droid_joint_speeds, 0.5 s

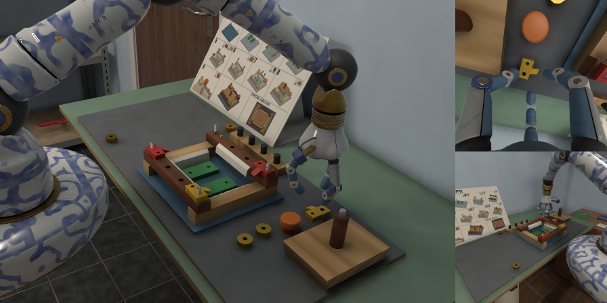R joints 2 54 -31 77 29 57 -116, 585 -198 66, -1 -1 -100, 21 98 -1, 46, tips 0 -31 147, 27 16 147, -27 15 147. Torso joints 579. Base. Camera 1 -744 609, 48 71 -51, 84 -54 3

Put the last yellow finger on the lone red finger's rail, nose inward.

[0.06, 0.06, 0.08, -0.02, -0.03, -0.08, -0.32, 0.67, 0.000, 0.000, 0.000, 0.000, 0.000, 0.000, 0.000, 0.000, 0.000, 0.001, 0.000, 0.000, 0.000]
